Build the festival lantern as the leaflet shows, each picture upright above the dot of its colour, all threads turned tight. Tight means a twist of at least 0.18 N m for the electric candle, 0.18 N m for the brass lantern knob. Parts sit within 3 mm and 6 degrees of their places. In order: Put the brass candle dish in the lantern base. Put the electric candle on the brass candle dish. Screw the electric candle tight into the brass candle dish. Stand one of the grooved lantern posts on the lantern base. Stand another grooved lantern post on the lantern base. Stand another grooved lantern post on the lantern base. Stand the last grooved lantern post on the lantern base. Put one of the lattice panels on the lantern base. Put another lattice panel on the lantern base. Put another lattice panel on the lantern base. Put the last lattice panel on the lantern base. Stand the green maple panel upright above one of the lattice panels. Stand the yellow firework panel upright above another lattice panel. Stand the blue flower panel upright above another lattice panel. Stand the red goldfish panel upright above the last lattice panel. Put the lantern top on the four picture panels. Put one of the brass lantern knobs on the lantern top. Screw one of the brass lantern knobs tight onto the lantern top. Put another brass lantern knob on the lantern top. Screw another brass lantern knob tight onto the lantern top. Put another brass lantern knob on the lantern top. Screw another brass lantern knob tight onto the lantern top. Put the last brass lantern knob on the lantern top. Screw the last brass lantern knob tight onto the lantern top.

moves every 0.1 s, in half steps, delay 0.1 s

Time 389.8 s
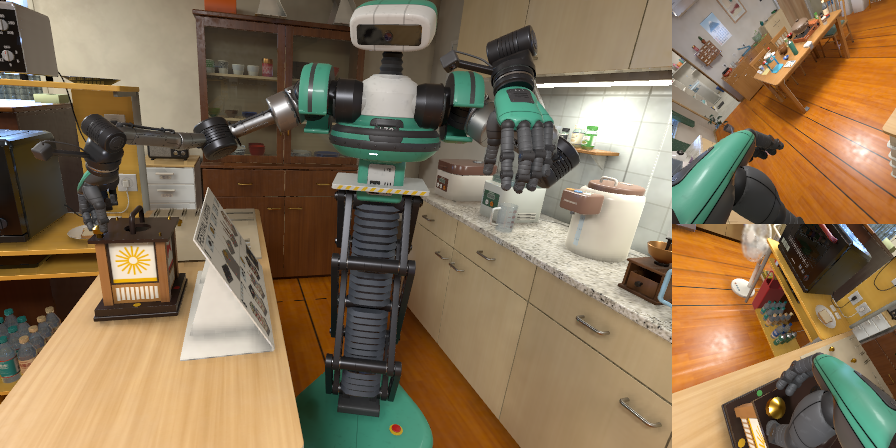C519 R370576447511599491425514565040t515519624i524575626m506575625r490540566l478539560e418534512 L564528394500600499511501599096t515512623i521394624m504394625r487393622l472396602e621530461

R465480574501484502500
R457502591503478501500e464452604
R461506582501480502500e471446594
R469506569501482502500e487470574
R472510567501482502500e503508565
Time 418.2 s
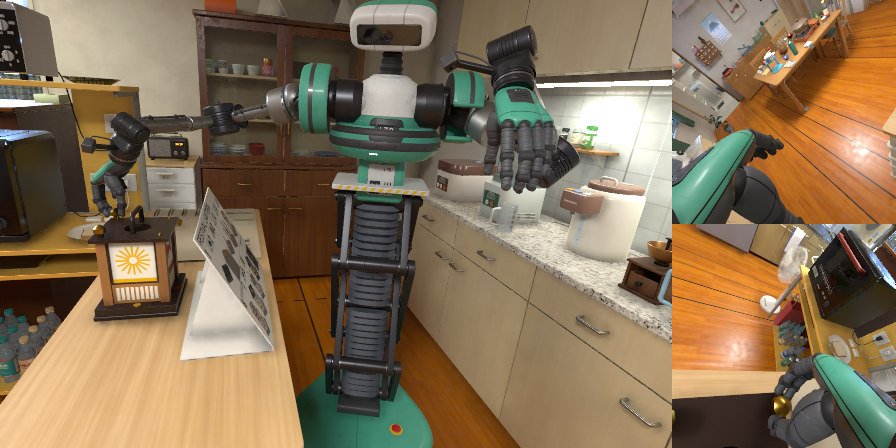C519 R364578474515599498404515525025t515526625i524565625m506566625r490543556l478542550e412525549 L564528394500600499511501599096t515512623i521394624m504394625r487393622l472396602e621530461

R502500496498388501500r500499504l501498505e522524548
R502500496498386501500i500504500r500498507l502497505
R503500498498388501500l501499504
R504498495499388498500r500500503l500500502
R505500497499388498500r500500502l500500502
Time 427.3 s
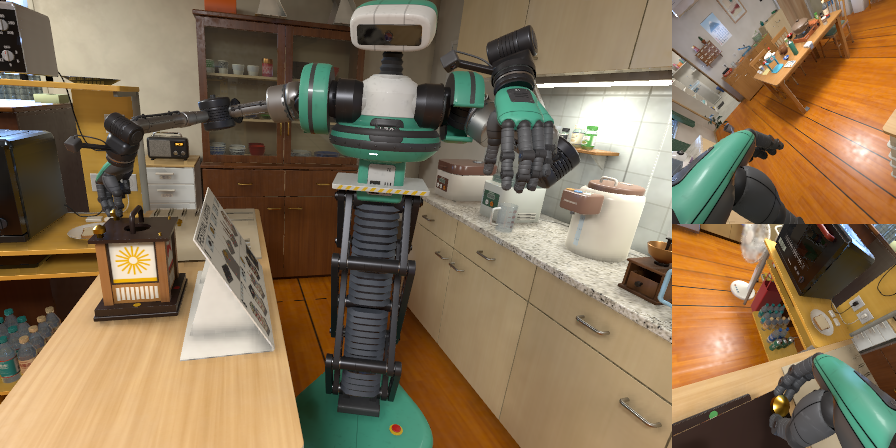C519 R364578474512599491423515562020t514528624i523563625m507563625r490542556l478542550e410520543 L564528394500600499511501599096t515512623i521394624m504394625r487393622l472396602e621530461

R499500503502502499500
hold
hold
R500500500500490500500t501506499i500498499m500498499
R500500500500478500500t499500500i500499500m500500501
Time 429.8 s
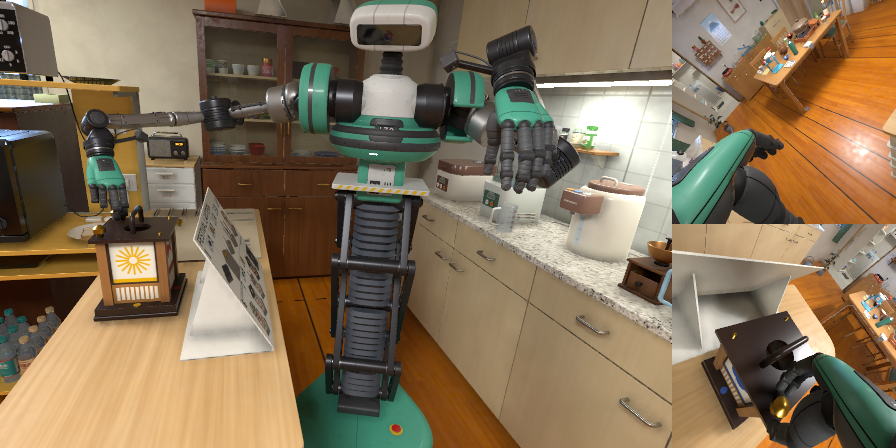C519 R365578474487599510565516425033t515523624i524570625m507571625r490540566l479539560e410521544 L564528394500600499511501599096t515512623i521394624m504394625r487393622l472396602e621530461

Rt500504500i500495500m500495500
R500500500t500504500i500495500m500495500
Rt500505500
Rt500503499i500499499m499500499l500500499
Rt501507498i500498499m499499499r500500498l500501498
R501500502500502500500t501511497i499496499m500497499r500500497l501500497
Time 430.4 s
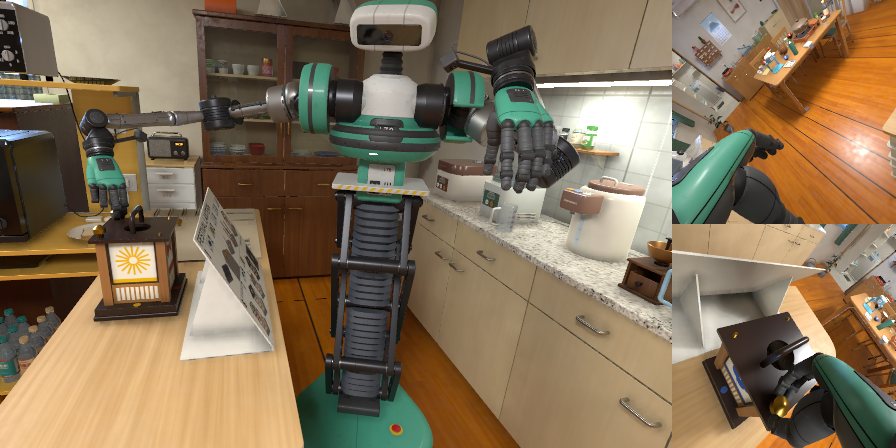C519 R365578474487599510565516426022t515527625i524564625m507565625r490540566l479539560e410520544 L564528394500600499511501599096t515512623i521394624m504394625r487393622l472396602e621530461

R500500500500514500500i499496499m500496499r500500497l501500497
R499500498500532500500t501510498i499494499m500495499r500500497l501500497
R499500498500564500500m500495498r500500497e512526540
R496500498500592500500r500500497l500500498
R494500499501608502500t502511497r500500497l500500498
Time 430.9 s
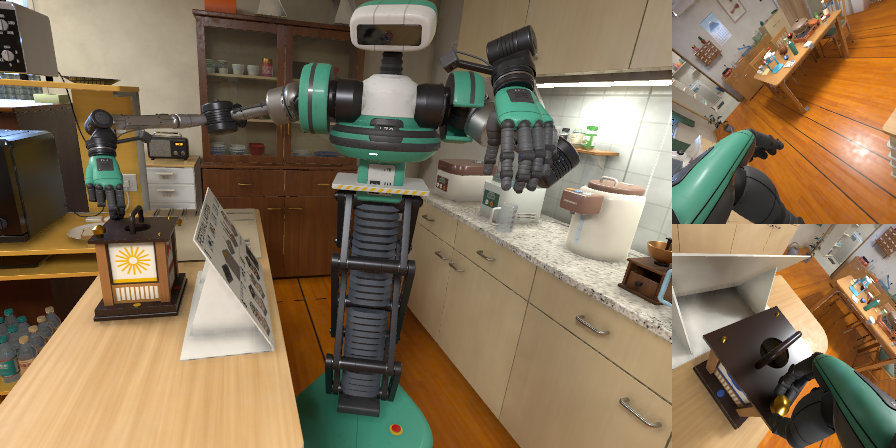C519 R365578474490599513546516413020t515528624i524563625m506564625r490540561l479539555e412524548 L564528394500600499511501599096t515512623i521394624m504394625r487393622l472396602e621530461

R494500499501612502500
R494500499500612500500r500501497l500501498
R497500499498610501500
R497500499498610501500e506498516
R497500502500612500500r499501499l500501499
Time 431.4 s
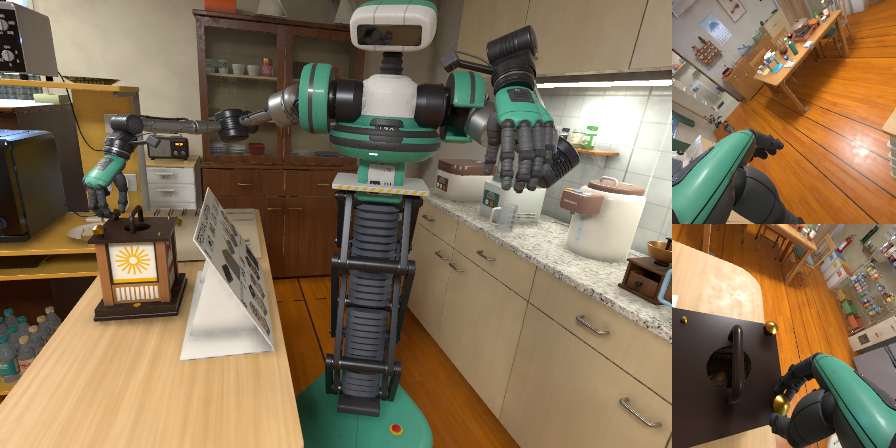C519 R364578474504599515455515412020t515529624i524563625m506564624r490541557l479540552e417529559 L564528394500600499511501599096t515512623i521394624m504394625r487393622l472396602e621530461

R497500502502612499500
R497500502500612500500
R498502504501612502500r500502499l500501499e478476460
R498502504502612499500
R499500506502612499500
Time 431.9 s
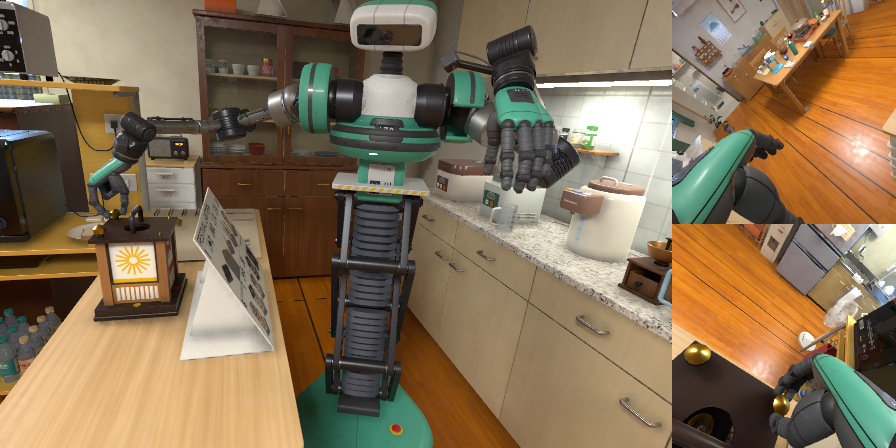C519 R364578474514599503402514488020t515529624i524563625m506564624r490542556l478541551e415527555 L564528394500600499511501599096t515512623i521394624m504394625r487393622l472396602e621530461

R499500506502604499500e475454437
R499500506503568501500
R498500504502528499500
R499500503
hold
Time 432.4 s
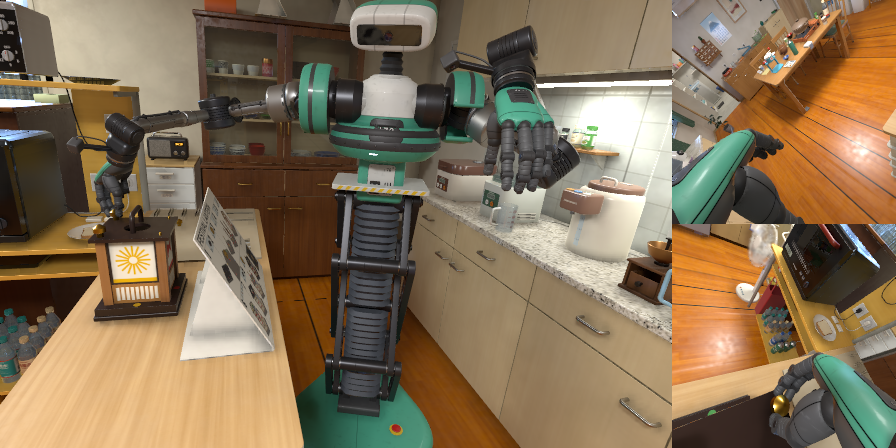C519 R364578474513599493417514554020t515528624i524563625m506564624r490543556l478542551e410519544 L564528394500600499511501599096t515512623i521394624m504394625r487393622l472396602e621530461

R501500502500498500500t502508498i499496499m500497499
R500500500500490500500t501503500i500499500m500499500
R500500500500478500500t500499500i500501500m500501500
R499500498500458500500i500501500
R499500498500440500500t499499500i500502500m500502500
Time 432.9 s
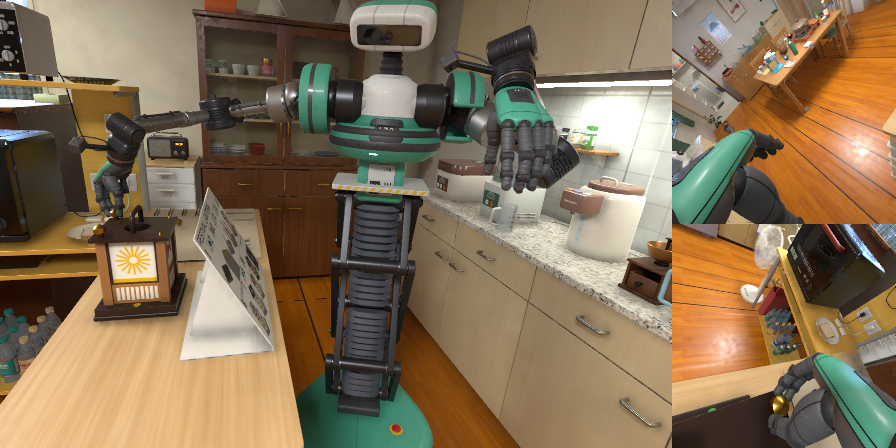C519 R364578474514599495412515545022t516527625i524564626m507564624r490543556l478542551e411521547 L564528394500600499511501599096t515512623i521394624m504394625r487393622l472396602e621530461

R501500497500420500500t499498500i500503500m500503500
R501500497500406500500t499495500i500508500m500506500r500499501l500499501e522528550
R501500497500398500500t500495500r500499502
R502498496498396501500t500497500m500504501r500498506l501498505
R504498495497396499500r500499504l501499504e517512532
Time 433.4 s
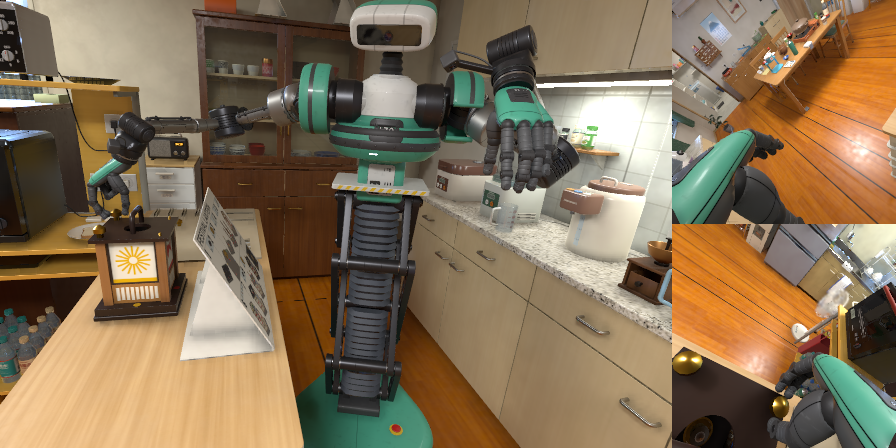C519 R364578474514599506403515480033t515522625i524571626m507570624r490542557l478541551e415527556 L564527394500600499511501599096t515512623i521394624m504394625r487393622l472396602e621530461

R505500497499396498500r500499507l501499506
R503500498499396498500m500501500
R503500498497396499500r500499503l500499504
R505498497497396499500r500500502
R506498498499394498500e483484471
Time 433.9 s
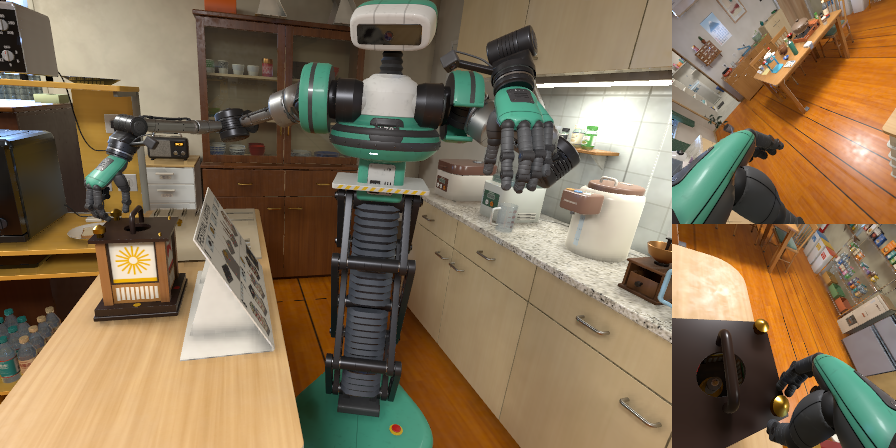C519 R364578474502599516465516407036t515521625i524572626m507572625r490540565l478539559e416529558 L564528394500600499511501599096t515512623i521394624m504394625r487393622l472396602e621530461

R506500501499394498500r500500501
R504498499499398498500
R503496501498412501500
R501498502500430500500e483468456
R502500503500454500500
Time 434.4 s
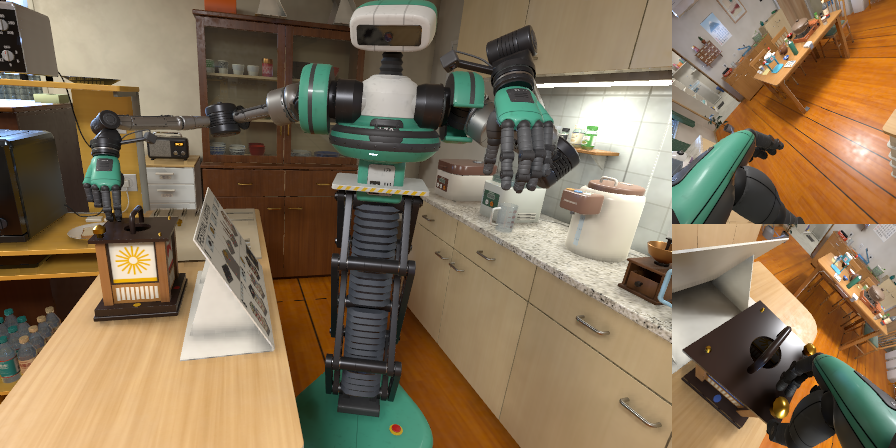C519 R365578474490599513542516411036t515521625i524572626m507572625r490540566l478539560e412524549 L564527394500600499511501599096t515512623i521394624m504394625r487393622l472396602e621530461

R501498502500474500500t500504500i500497500m500497500
R501500502500488500500t500506500i500494500m500495500
Rm500495500
R500498500t500505500i500494500m500495500
Rt500500499i500495500m500495500
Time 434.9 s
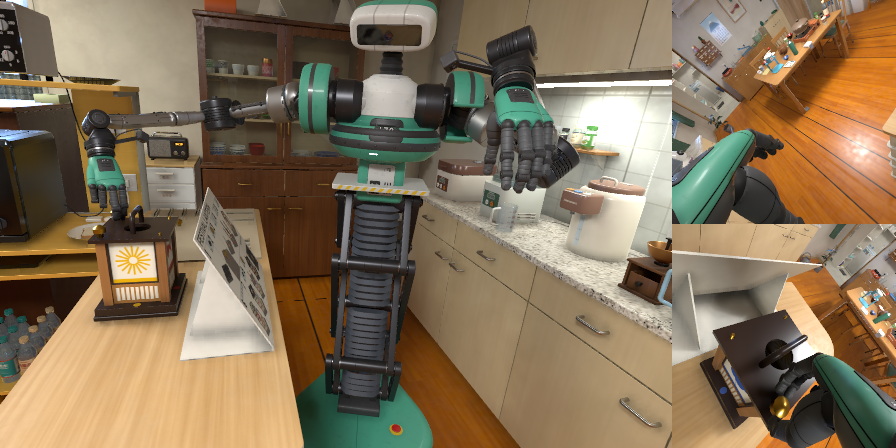C519 R365578474487599511562516423027t515526625i524567626m507568625r490540566l478539560e410521545 L564528394500600499511501599096t515512623i521394624m504394625r487393622l472396602e621530461

Rt501504499i500498499m500499499r500500499l501500499
Rt501508498i499498499m500499499r500500497l501501498
Rt501512497i499497498m500498498l501500497
R500500500500502500500m499497499r500500497l501500497
R500500500500514500500i500495499m499495499r500500497l501500497
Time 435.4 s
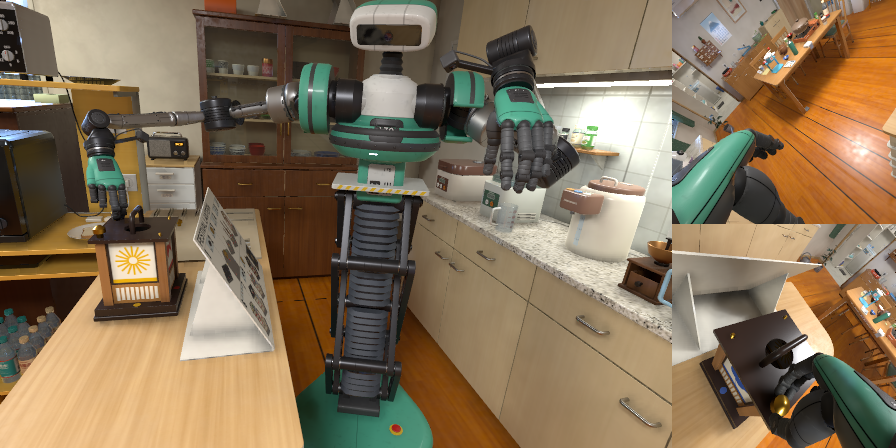C519 R365578474487599511561517423021t515529624i523564625m507565624r490540564l479539557e410521545 L564528394500600499511501599096t515512623i521394624m504394625r487393622l472396602e621530461

R499498498500532500500t501509498r500500497
R499500498500564500500r500500497l500500498e513522542
R498500497500592500500i499495499r500500497l500500498
R497500499500608500500
R496500501500612500500r500501498l500501498
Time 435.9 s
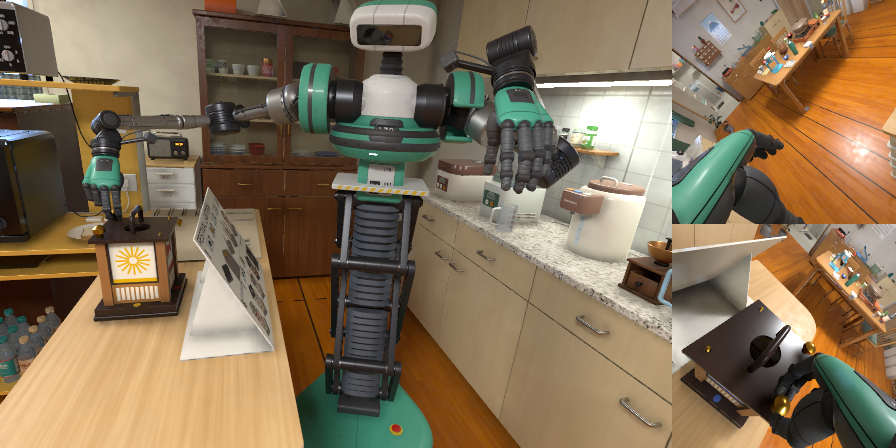C519 R365578474494599515516516403020t514529624i524563625m506564625r490540559l479539554e414526555 L564528394500600499511501599096t515512623i521394624m504394625r487393622l472396602e621530461

R496500501500612500500
R496500498501610502500e517524518
R497500499501610502500r499501498l500501499
R496500501500612500500
R497502502500612500500
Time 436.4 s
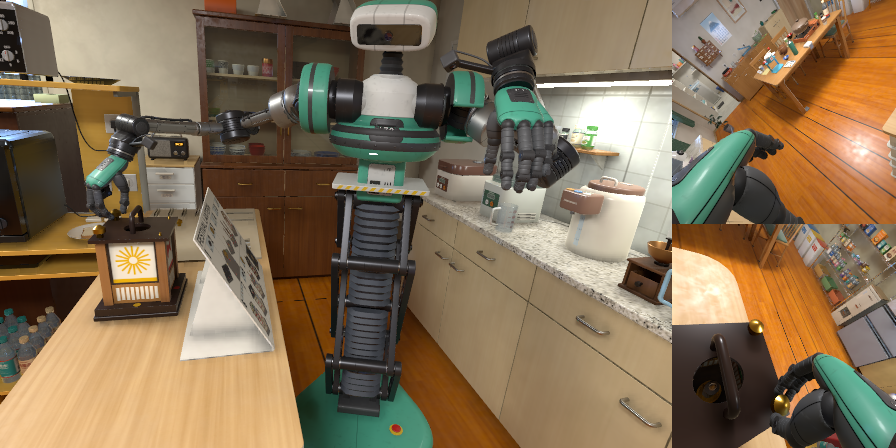C519 R364578473508599513435515425020t514529624i524564625m506564625r490541557l479540552e418531560 L564527394500600499511501599096t515512623i521394624m504394625r487393622l472396602e621530461

R498502504500612500500r500502499l500501499e482488466
R499502506502612499500
R499502506502612499500e473470446
R499500506503612501500e469448439
R499500506503604501500
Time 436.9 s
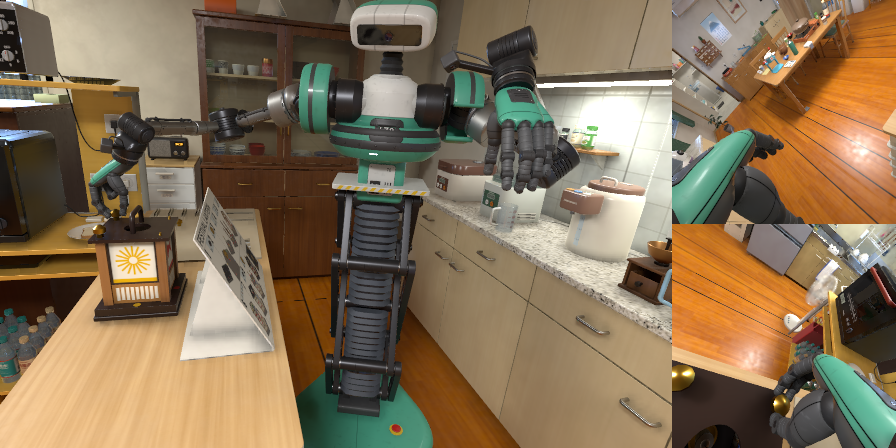C519 R364578474515599499402515513020t514529624i524563625m506564625r490543556l478542551e414528551 L564528394500600499511501599096t515512623i521394624m504394625r487393622l472396602e621530461

R499500506502568499500
R499500503500528500500
hold
hold
R500500500499490498500t501507499i499497499m500497499
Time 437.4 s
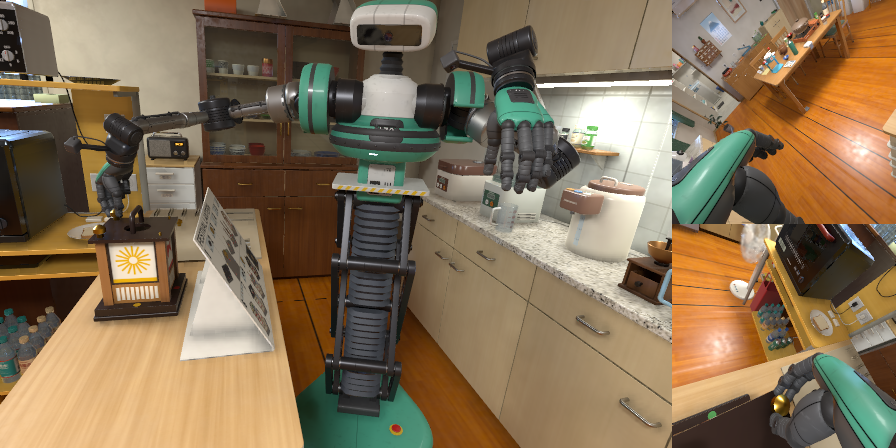C519 R364578474512599493420514559020t514529624i524563625m506564625r490543556l478542551e410520543 L564528394500600499511501599096t515512623i521394624m504394625r487393622l472396602e621530461

R500500500500478500500t500502500i500499500m500499500
R499500498500458500500t500499500i500501500m500501500
R499500498500438500500i500501500m500502500
R501500497500416500500t499499500i500502500m500503500e518526548
R501500497500398500500t500498500i500503500m500503500
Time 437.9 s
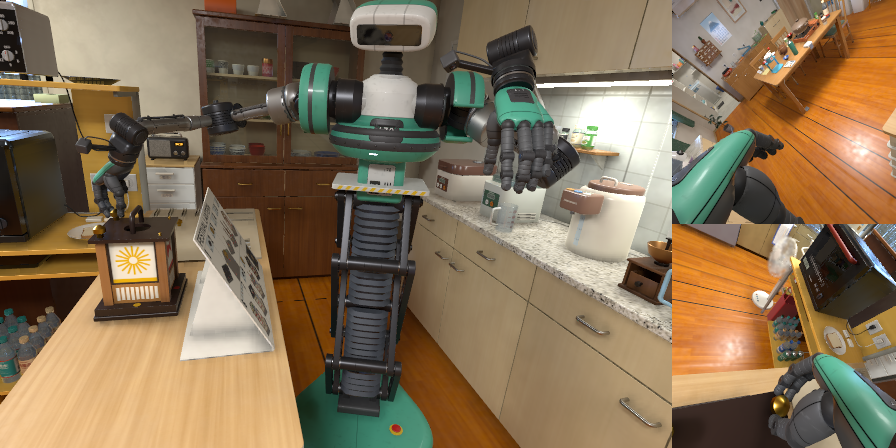C519 R364578474514599497407515534023t515527624i524564625m506565625r490543556l478542551e412524548 L564528394500600499511501599096t515512623i521394624m504394625r487393622l472396602e621530461

R499498496500390500500t500494500i500507500m500506500r500499501l500499501
R501498494498388501500r500499502
R502498496498388501500t500497500r500498506l501498505e517514532
R503500498500388500500r500499504l501499504
R505500497499388498500m501501500r500497504l501499506
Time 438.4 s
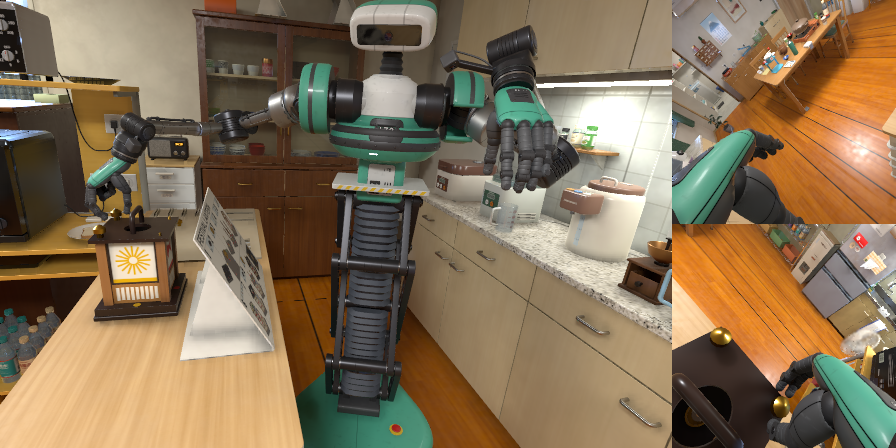C519 R364578474509599512423515437035t515521624i524572625m506572625r490541560l478540554e417530560 L564528394500600499511501599096t515512623i521394624m504394625r487393622l472396602e621530461

R505500497497386499500r500499505
R505498497497386499500l500499504e487488477
R506498498499388498500r500501503l500500502
R504498499499388498500l500500501
R506498501499390498500
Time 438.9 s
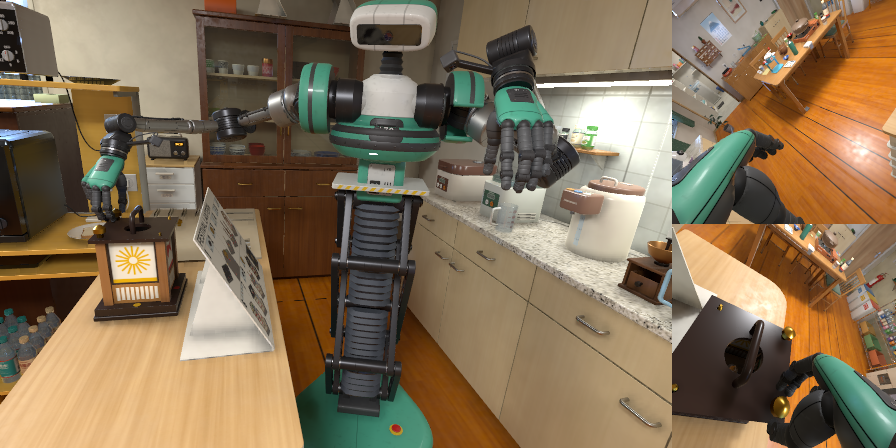C519 R365578474496599516501516401036t515521624i524572625m507572625r490540565l478539559e415528555 L564527394500600499511501599096t515512623i521394624m504394625r487393622l472396602e621530461

R504496502499406498500e475458445
R501496502499428498500
R499498503500454500500
R501498502500474500500t500503500i500498500m500498500
Rt500505500i500495500m500492500
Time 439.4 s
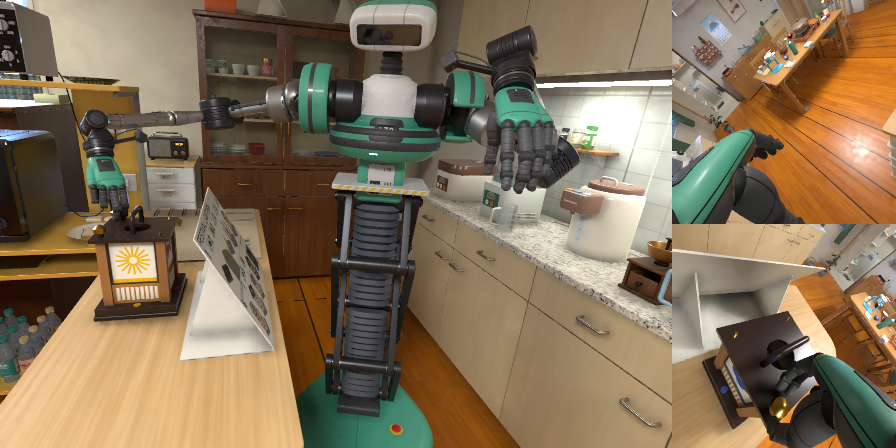C519 R365578474486599510567516427036t515521624i524572625m507572625r490540566l478539560e410520543 L564528394500600499511501599096t515512623i521394624m504394625r487393622l472396602e621530461

R501498502500496500500t500505500m500494500
Rt500505500i500495500m500496500
R500500500t500499500i500495500m500496500
Rt501502499i500499500m500499500
Rt501506498i499499499m500498499r500500499l501500499
